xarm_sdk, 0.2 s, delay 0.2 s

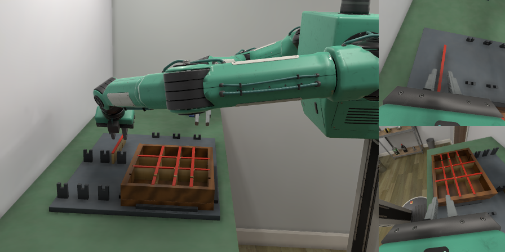R 426 -116 144, 3 77 -64, 100 -4 0, 21. L 686 -161 73, -2 -61 -79, -100 4 -1, 27. Base. Camera 476 1137 510, -1 -96 -29, -100 0 4
right.set_servo_cartesian([426.3, -115.6, 143.5, 179.7, -50.0, 88.1])
right.set_gripper_position(161)
left.set_servo_cartesian([685.9, -161.3, 72.9, -179.5, -37.8, -92.3])
left.set_gripper_position(208)
base.move(0.0, 0.0, 0.0)

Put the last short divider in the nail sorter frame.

right.set_servo_cartesian([426.4, -115.6, 143.5, 179.7, -50.0, 88.1])
left.set_servo_cartesian([685.3, -167.4, 54.0, -179.2, -38.1, -92.5])
